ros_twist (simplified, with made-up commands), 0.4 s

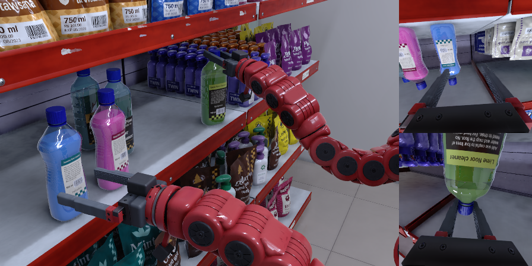R 802 -208 220, 91 -38 14, 39 92 0, 33. L 695 423 123, 99 11 -1, -11 99 0, 80. Camera 237 811 467, 47 -79 -40, -86 -52 0

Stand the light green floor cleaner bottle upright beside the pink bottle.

right_twist: {linear: {x: 0.004, y: 0.022, z: 0.015}, angular: {x: 0.00, y: 0.01, z: 0.03}}
right_gripper: {position: 0.000}
left_twist: {linear: {x: 0.000, y: 0.000, z: 0.000}, angular: {x: 0.00, y: 0.00, z: 0.00}}
left_gripper: {position: 0.080}
